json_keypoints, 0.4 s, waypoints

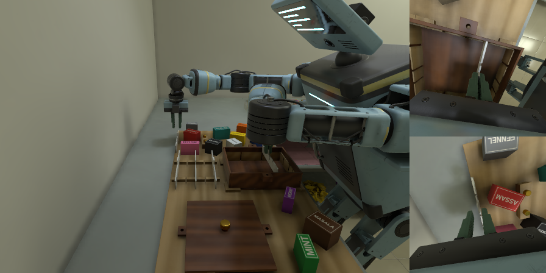R 645 -366 98, 0 -2 -100, -100 0 0, 19. L 278 -86 101, -8 -1 -100, -100 0 8, 3. Base. Camera 558 754 511, -4 -92 -39, -100 4 2
{"right": {"points": [644.6, -364.1, 217.7, 664.8, -366.2, 97.8, 625.4, -366.4, 97.6]}, "left": {"points": [288.3, -85.0, 220.9, 266.8, -86.3, 102.3, 290.0, -86.3, 100.3]}, "base": [0.0, 0.0, 0.000]}

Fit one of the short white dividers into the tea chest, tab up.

{"right": {"points": [644.7, -364.0, 217.0, 664.8, -366.1, 97.1, 625.4, -366.3, 97.0]}, "left": {"points": [292.8, -84.9, 217.8, 271.0, -86.3, 99.2, 294.9, -86.3, 97.2]}}
